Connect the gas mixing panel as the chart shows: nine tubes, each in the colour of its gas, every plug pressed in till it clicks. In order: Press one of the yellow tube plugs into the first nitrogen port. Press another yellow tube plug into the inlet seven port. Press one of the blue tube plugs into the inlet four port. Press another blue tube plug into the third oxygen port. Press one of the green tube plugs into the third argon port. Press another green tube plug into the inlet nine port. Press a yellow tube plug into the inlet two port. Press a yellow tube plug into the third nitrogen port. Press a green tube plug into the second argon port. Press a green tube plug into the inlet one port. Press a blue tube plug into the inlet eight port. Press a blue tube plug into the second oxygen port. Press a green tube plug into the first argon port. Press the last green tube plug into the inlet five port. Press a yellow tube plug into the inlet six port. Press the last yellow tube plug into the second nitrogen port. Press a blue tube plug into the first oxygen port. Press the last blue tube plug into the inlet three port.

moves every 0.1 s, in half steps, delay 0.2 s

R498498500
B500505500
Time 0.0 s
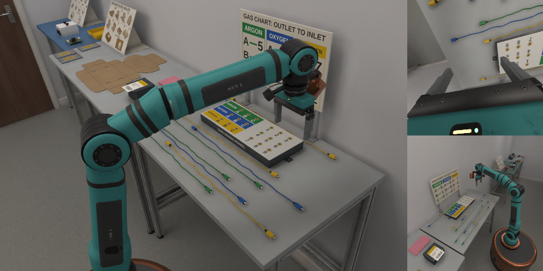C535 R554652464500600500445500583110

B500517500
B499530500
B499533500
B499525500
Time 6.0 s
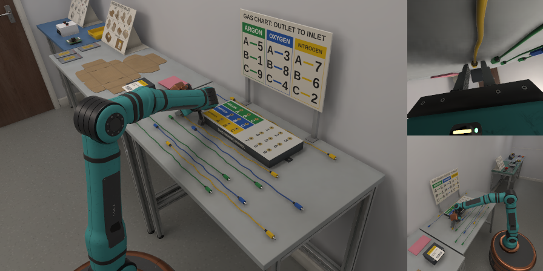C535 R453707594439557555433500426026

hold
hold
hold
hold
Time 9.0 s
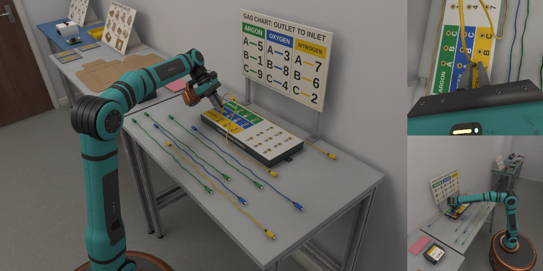C535 R503688560547582467442500418013

hold
hold
hold
R496508498
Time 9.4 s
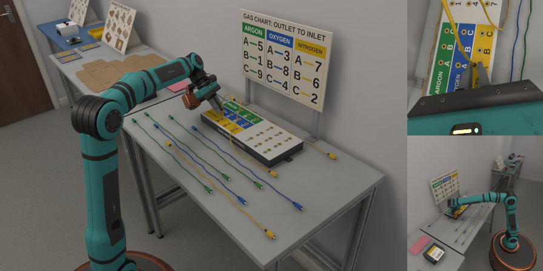C535 R503690561548581467443500418013

R494516500
R494522500
R496522500
R500522498
R498522498
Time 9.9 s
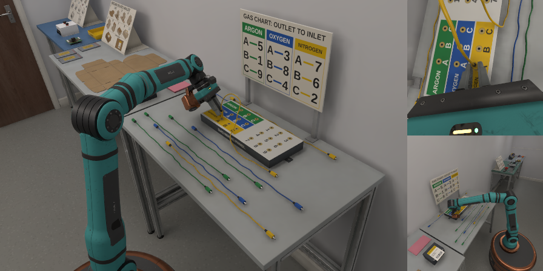C535 R502693561548581467443500418013

R500524498
R500526498
hold
hold
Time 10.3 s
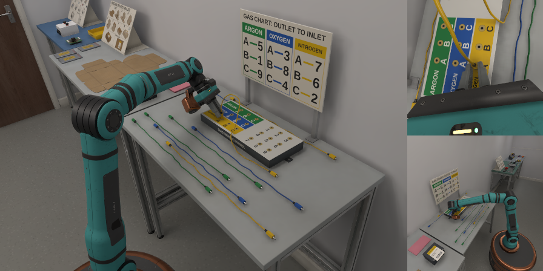C535 R502695561549581467443501418013

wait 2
R500506496
R500496496
R500494496
hold
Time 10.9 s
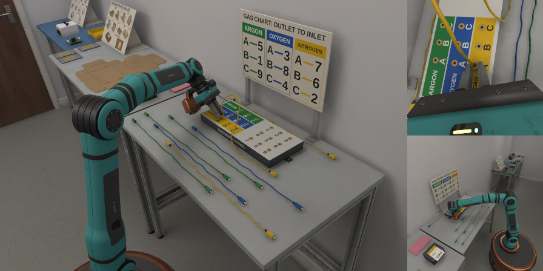C535 R502696561549580466443500418013

hold
R498494496500500500516
hold
hold
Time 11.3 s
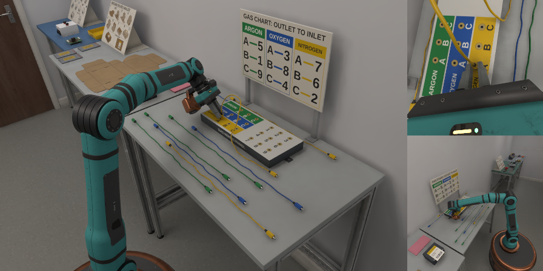C535 R502696561548581467443500418013

hold
R500494498500502500500
R500468498502508502500
R500438498504516504500
R502408496506526508500
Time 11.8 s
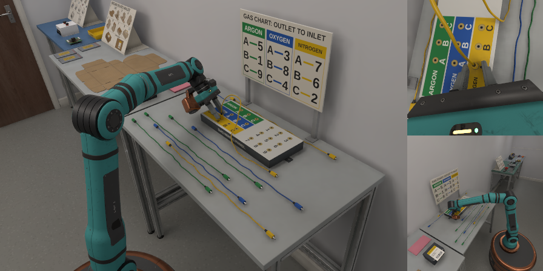C535 R502696561548581466443500418029

R505396490509538510500
R514406473513556513500
R521426455519572515500
R530454436523582515500
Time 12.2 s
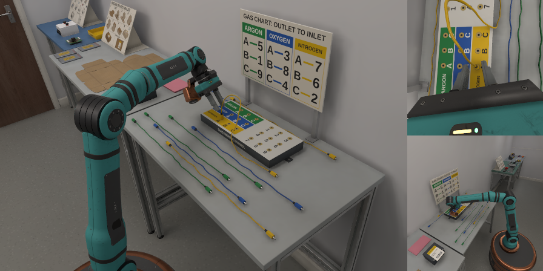C535 R503684561540584463432500426029

R536476428527588512500
R540488424529590510500
R540492424530590506500
R542494424530590502500
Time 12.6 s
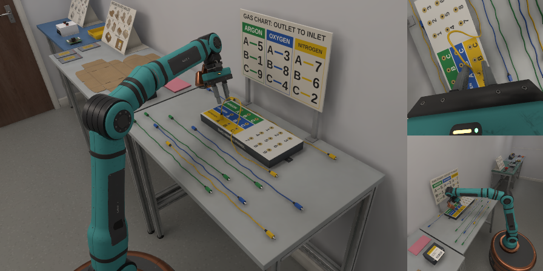C535 R507674552516591462408501462029

R542496424530590498500
R542496424530590494500
R542498422529590490500
R542500422529590486500
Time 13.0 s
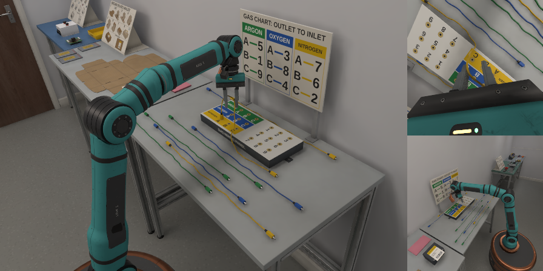C535 R514674540497597475401501514029

R542502422527588482500
R542504422525588479500
R541506420521588477500
R541508420516590473500
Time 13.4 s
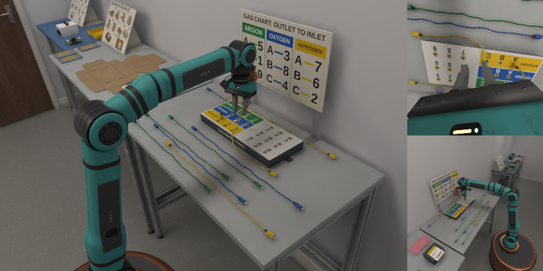C535 R521674527496600494421500562029

R539512420514590471500
R539514420510590469500
R539516418506588468500
R539518420500588468500
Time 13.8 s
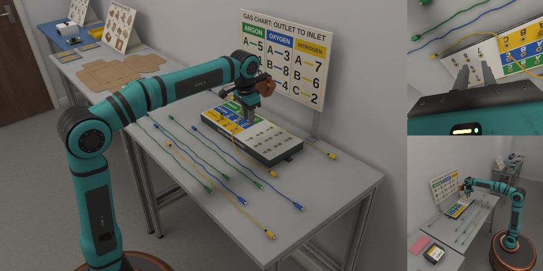C535 R528676514509600504463500593029

R537520420496588466500
R537522420492590466500
R535522418488590469500
R535522418484590471500
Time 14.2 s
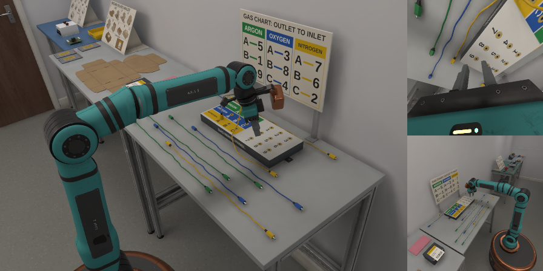C535 R535679501527596496514500599029

R535522420480588473500
R534524422477588475500
R530530428475588477500
R521544447473584482500
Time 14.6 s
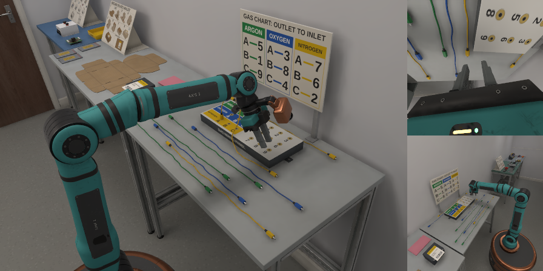C535 R541683487534590474561500579029

R510556465473576488500
R503556484477560491500
R500544494482542495500
R498524498490524497500
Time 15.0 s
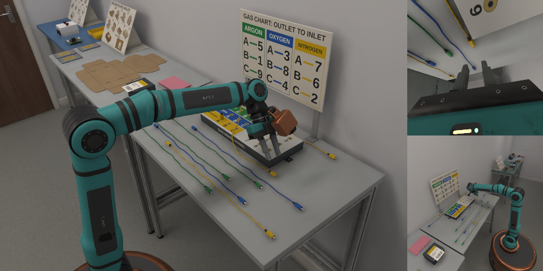C535 R545690477524582447591499541029

R496510500
R496502500498504500500
hold
hold
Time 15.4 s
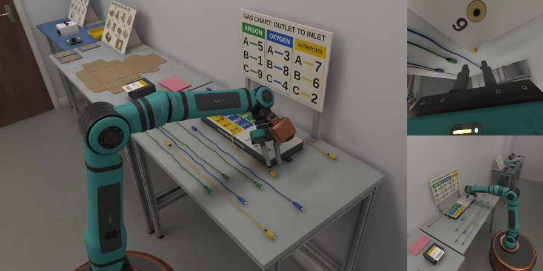C535 R545696476515577438597499523029

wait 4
R498498500
hold
hold
R498516500
R498534502
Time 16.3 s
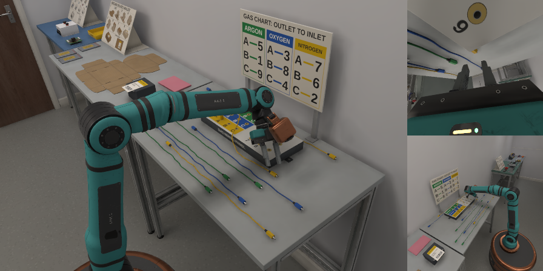C535 R545697476515577437597500522029

R498546502
R496548502
R498540500
R498532500
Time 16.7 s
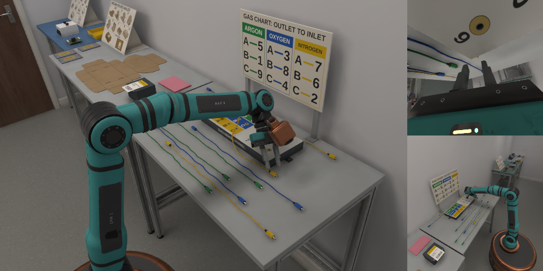C535 R545701477515577437597500522029

hold
hold
hold
R498498498500500500471
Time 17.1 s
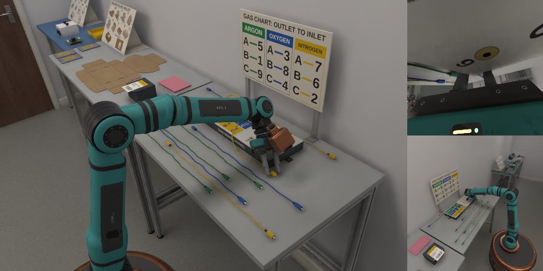C535 R545707477515576437597500522029

hold
hold
hold
hold
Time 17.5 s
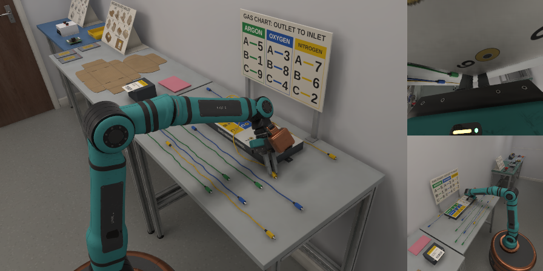C535 R544707477515576437597500522010

hold
hold
hold
R500500500502500500510
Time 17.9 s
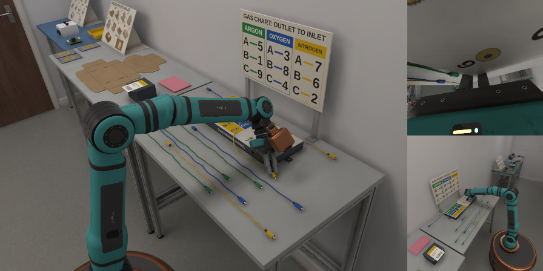C535 R544707477514576437598500522012

R500500500502500500508
hold
R498498498
R498498494
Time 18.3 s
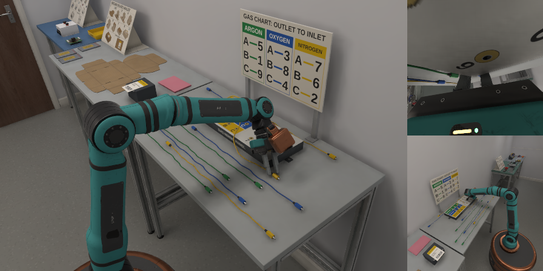C535 R545707477514577437598500522020

R499498488
R501498486
hold
R500498494
